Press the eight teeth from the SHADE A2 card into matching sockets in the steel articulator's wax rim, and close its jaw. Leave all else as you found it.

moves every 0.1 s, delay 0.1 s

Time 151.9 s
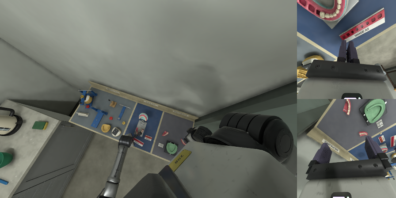C569 R574688253500600500424500435094e630612202 L467732243506600502539500408006e452656167

L537500488500467500500e548505482
L537500488501467500500
L537500487503467499500
L535500487505468497500
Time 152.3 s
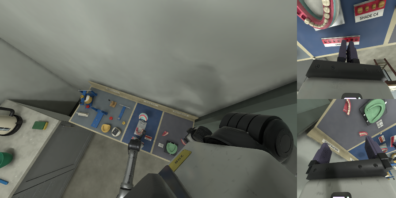C569 R574688253500600500424500435094e630612202 L483732238505600506577500436006e471658159

L530498488512473495500
L524497490519478493500
L516497491526485492500
L508496493531491492500
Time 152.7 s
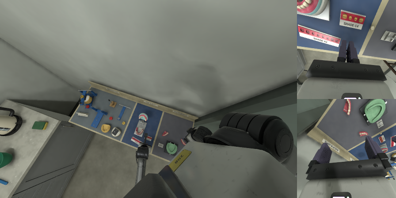C569 R574688252500600500424500435094e630612201 L496731233506597524596500472006e487655147

L504494495534496492500
L500495496535499493500
L499496497535500493500
L498496497535501493500
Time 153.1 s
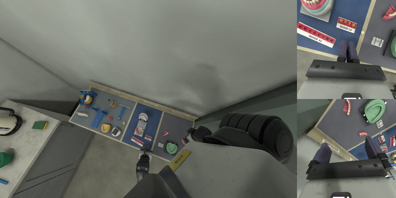C569 R574688252500600500424500435094e630612202 L499729231513575565598500481006e484650134

L498497496535501493500
L498499495534500493500
L499504495530500494500
L499509496526500495500
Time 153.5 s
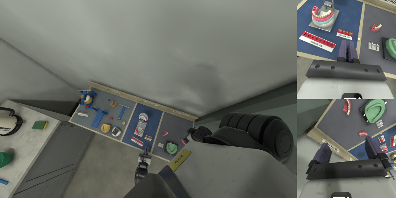C569 R574688252500600500424500435094e630612202 L498729229518533593598500481006e474651136

L499511498518500497500
L500509499511500498500
L501506499505500499500
L500505500
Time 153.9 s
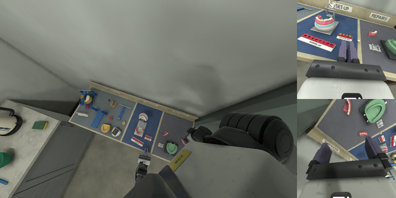C569 R574688252500600500424500435094e630612201 L498733228519505598598500481006e476656150

L499504500500500500500
L500504500
hold
L501502500500500500511
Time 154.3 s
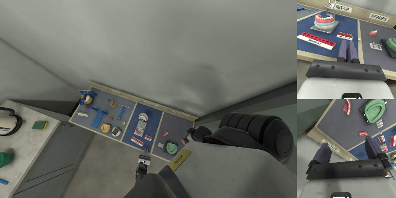C569 R574688252500600500424500435094e630612201 L498734228519504598598500481006e477657153

hold
hold
hold
hold
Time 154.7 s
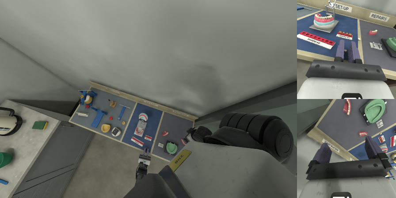C569 R574688252500600500424500435094e630612202 L498735228519503598598500481017e477658154

hold
L499499500499500500500
L500498500498500500500
L500496501493500501500
L501495502487500503500
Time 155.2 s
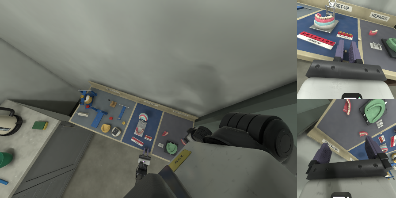C569 R574688252500600500424500435094e630612202 L498734228519506598598500481017e477657153

L500495502480500505500
L501497503474500505500
L501500504468500506500
L501502504465500507500
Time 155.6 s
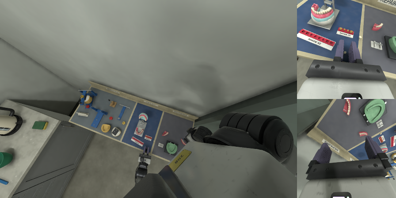C569 R574688252500600500424500435094e630612202 L498733229518537591598500481017e475653139

L501503503464500508500
L502504503463500507500
L501506502463500507500
L500506502465500507500
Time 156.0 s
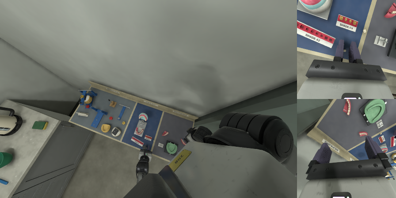C569 R574688252500600500424500435094e630612202 L498734231512579560598500480017e484651135

L500505501470499506500
L501504501475499505500
L500503500482500504500
L500502500489500503500
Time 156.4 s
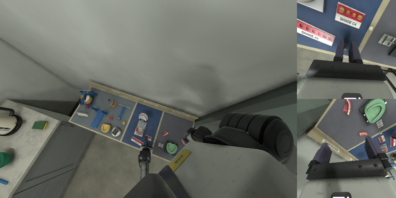C569 R574688252500600500424500435094e630612201 L499736231505597524598500481017e494654146

L500501499495500501500
hold
hold
hold
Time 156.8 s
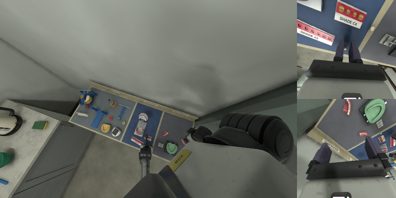C569 R574688252500600500424500435094e630612201 L498736231503598517598500481017e495655150

hold
L500501500500499500500
L499503499500498500500
L500505499
L500506500
L500505501
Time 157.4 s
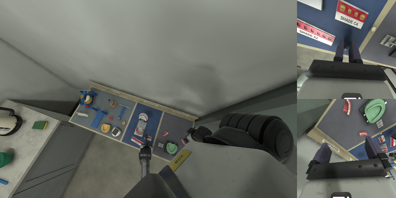C569 R574688252500600500424500435094e630612201 L498737231503598517598500483017e495655150

L500503500
hold
hold
L500500500500500500483
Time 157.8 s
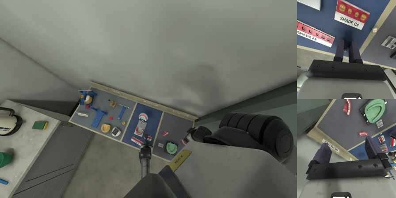C569 R574688252500600500424500435094e630612202 L498739231503598517598500483017e495655151

hold
hold
hold
hold
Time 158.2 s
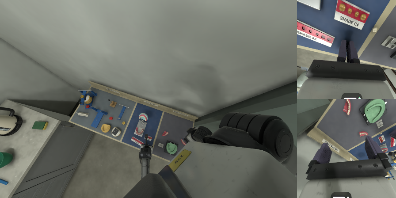C569 R574688252500600500424500435094e630612202 L498739231503598517598500483007e495655151

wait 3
L496495506500499500500
L491487513500497500500
L483475526500495500500
L476467537500493500500
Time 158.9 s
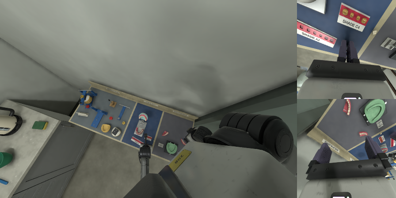C569 R574688252500600500424500435094e630612202 L497736233503598517599500485006e495655152

L469466549500491500500
L465472553500490500500
L466486551500491500500
L471501543500492501500
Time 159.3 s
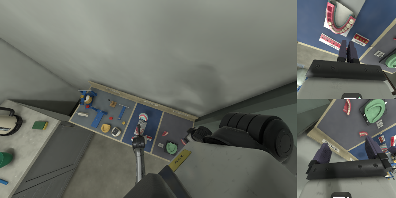C569 R574688252500600500424500435094e630612202 L485723252501598518600500497006e493658165

L481508530500494501500
L488508518500497500500
L495506507
L498502502
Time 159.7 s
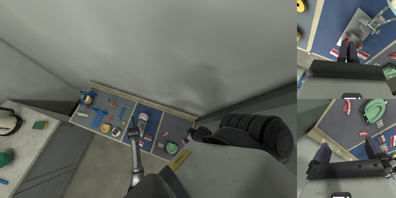C569 R574688253500600500424500435094e630612201 L475725265499599517600500505006e489659179

L500500500
hold
hold
hold
L500502500
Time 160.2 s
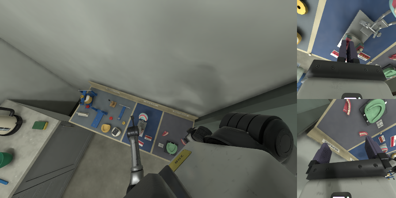C569 R574688252500600500424500435094e630612202 L475725266499598517600500505006e488659180

L501504500
L501506500
L501506500
L500505501
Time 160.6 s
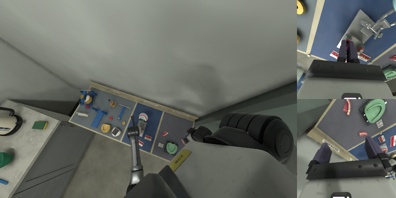C569 R574688252500600500424500435094e630612202 L475727266499599517600500505006e488659180

L500504501
L500503500
L500503500
L500503500
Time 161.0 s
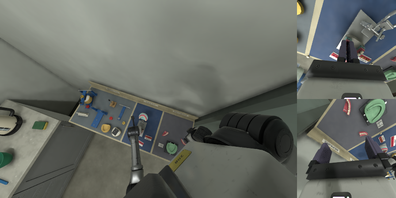C569 R574688252500600500424500435094e630612202 L475729266499599517600500505006e488659181

L500503500
L500503500
hold
hold
L500502500
L500501500500500500511
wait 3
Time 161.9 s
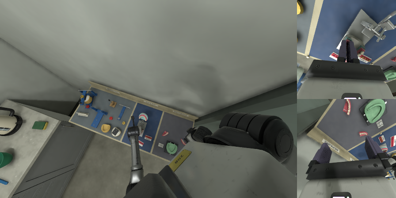C569 R574688252500600500424500435094e630612202 L475729266499599517600500505007e488659181

hold
hold
L500499500
hold
hold
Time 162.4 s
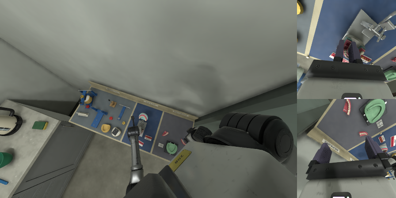C569 R574688252500600500424500435094e630612202 L475729266499599517600500505017e488659181

hold
L499495500500499500500
L497491498
L491488494500496500500
L482489487500493500500
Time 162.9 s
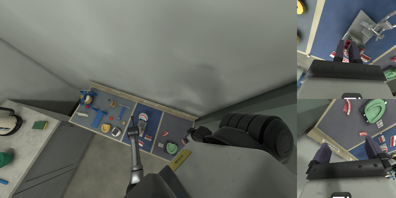C569 R574688253500600500424500435094e630612202 L474727266499599517600500506017e488659181

L469494480500488500500
L458501473500484500500
L451508468500480500500
L449513465500479500500
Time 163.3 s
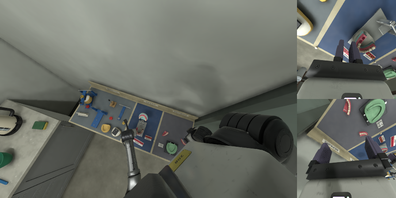C569 R574688253500600500424500435094e630612202 L463724258496599517598500522017e486660174

L453518468500481501500
L461520473500485501500
L474516482500490500500
L484510489500494500500
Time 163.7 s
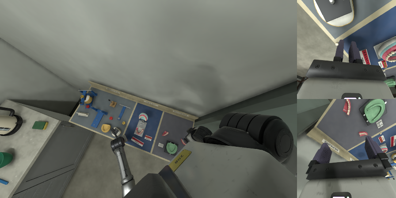C569 R574688252500600500424500435094e630612202 L443731245491598515588500547017e482660169

L492504495500497500500
hold
hold
hold
